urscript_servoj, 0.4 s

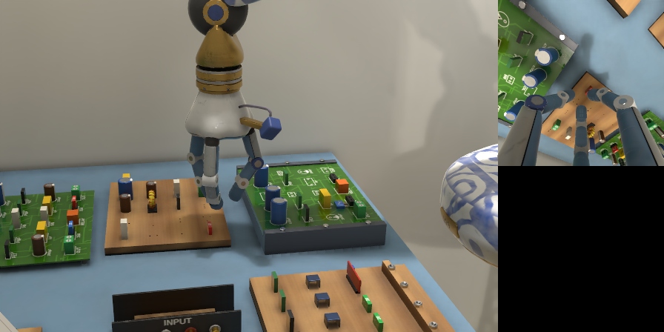R joints -11 36 -15 98 12 48 -20, 545 2 69, 0 0 -100, 98 19 0, 23, tips 0 -19 147, 17 10 147, -16 10 147. Torso joints 480. Base. Camera 604 848 455, -11 -92 -38, -99 11 1
servoj([-0.1981, 0.6300, -0.2617, 1.7058, 0.2071, 0.8346, -0.3436])
rq_move(214)
set_thumb([0.000, -0.019, 0.147])
set_index([0.017, 0.010, 0.147])
set_middle([-0.016, 0.010, 0.147])
set_torso([0.480])
set_base([0.000, 0.000, 0.0000])

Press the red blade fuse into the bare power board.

servoj([-0.2164, 0.7008, -0.2801, 1.6440, 0.2468, 0.8210, -0.2173])
set_thumb([0.000, -0.020, 0.146])
set_index([0.017, 0.010, 0.146])
set_middle([-0.016, 0.010, 0.146])
set_base([0.000, 0.000, 0.0001])
